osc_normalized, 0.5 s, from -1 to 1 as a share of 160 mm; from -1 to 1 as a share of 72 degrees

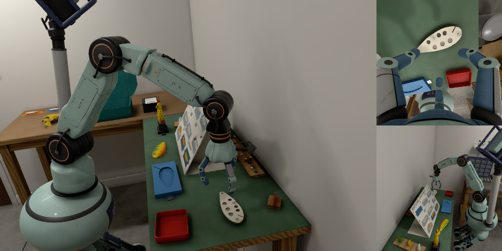R 443 -252 117, 0 1 -100, -78 -62 0, 85, tips 0 -51 147, 44 25 147, -44 25 147. Base. Camera 238 -937 625, 15 91 -40, 97 -21 -10

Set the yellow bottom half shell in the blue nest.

[0.067, -0.065, -0.304, -0.001, 0.003, -0.444, -0.21, 0.000, 0.000, 0.000, 0.000, 0.000, 0.000, 0.000, 0.000, 0.000, 0.000, 0.000, 0.000]
